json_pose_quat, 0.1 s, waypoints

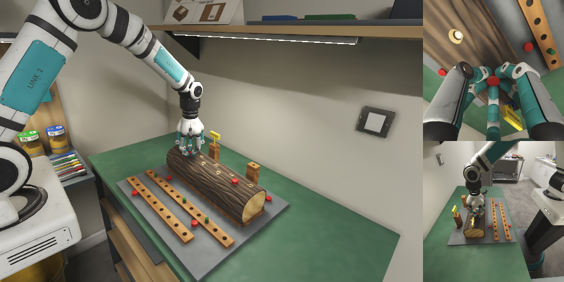R 609 94 132, 0 0 -100, 0 100 0, 19, tips 0 -18 146, 17 -6 146, 10 14 146, -10 14 146, -17 -6 146. Base. Camera 132 -538 561, 62 66 -43, 74 -67 4
{"arm": {"position": [0.609, 0.094, 0.132], "rotation": [0.001, 0.001, -1.000, -0.002], "gripper": 0.019, "thumb": [0.000, -0.018, 0.146], "index": [0.017, -0.006, 0.146], "middle": [0.010, 0.014, 0.146], "ring": [-0.010, 0.014, 0.146], "little": [-0.017, -0.006, 0.146]}, "base": [0.000, 0.000, 0.000]}

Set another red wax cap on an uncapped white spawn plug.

{"arm": {"gripper": 0.021, "thumb": [0.000, -0.019, 0.146], "index": [0.019, -0.006, 0.146], "middle": [0.011, 0.015, 0.146], "ring": [-0.012, 0.016, 0.146], "little": [-0.019, -0.006, 0.146]}, "base": [0.000, 0.001, 0.000]}
